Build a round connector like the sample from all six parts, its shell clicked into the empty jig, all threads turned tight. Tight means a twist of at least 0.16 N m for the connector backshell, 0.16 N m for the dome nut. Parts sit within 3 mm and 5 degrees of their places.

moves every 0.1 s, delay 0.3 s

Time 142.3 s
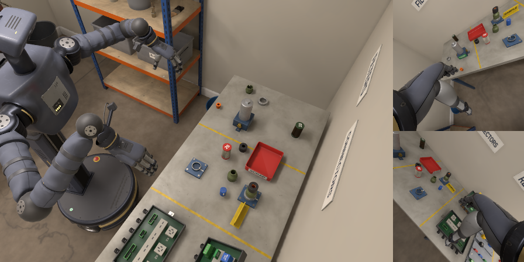C554 R454699365500600500598500478096t515488623i521606624m504606625r487607622l472604602e381697327 L469711495500600500402500522096t515512623i521394624m504394625r487393622l472396602e415703563

hold
B504500500
B515500501
B529500502
B542500502
B552500502
B559500503
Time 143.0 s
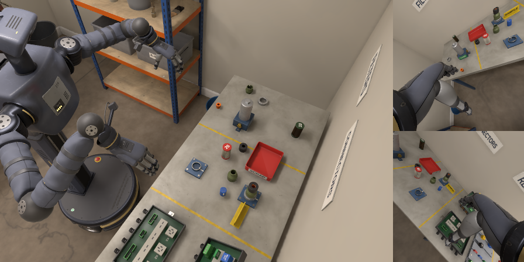C554 R456698365501600500598499478096t515488623i521606624m504606625r487607622l472604602e383697326 L471710495501600500402501522096t515512623i521394624m504394625r487393622l472396602e417703563

B561500504
B559500504
B554500503
B545500502
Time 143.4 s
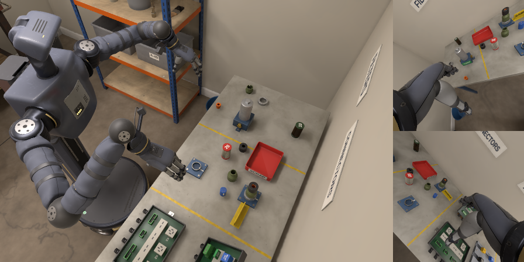C554 R481699360500600500598500479096t515488623i521606624m504606625r487607622l472604602e404697322 L495711490500600500402500521096t515512623i521394624m504394625r487393622l472396602e437704559

B533500502
B519500501
B508500497
B506500484
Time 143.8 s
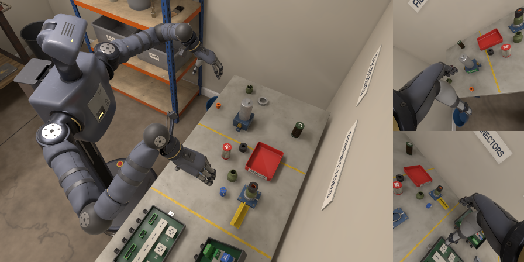C554 R503700357499600500598501480096t515488623i521606624m504606625r487607622l472604602e428697318 L516711487500600500402500520096t515512623i521394624m504394625r487393622l472396602e459703555

B512500466
R501501497 L502501497 B519499449
R505504494 B524499439
L504502495 B526499435
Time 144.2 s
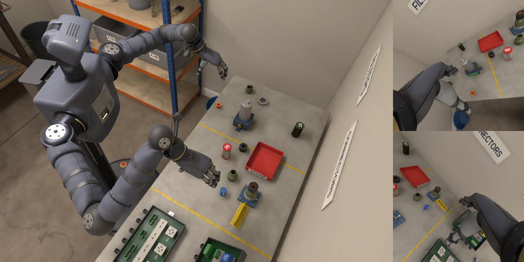C554 R503698354500600500597500477096t515488623i521606624m504606625r487607622l472604602e432697316 L520710483500600500403501523096t515512623i521394624m504394625r487393622l472396602e466703553

B526499437
B522499444
R497498502 B517499457
R499499502 B510500474
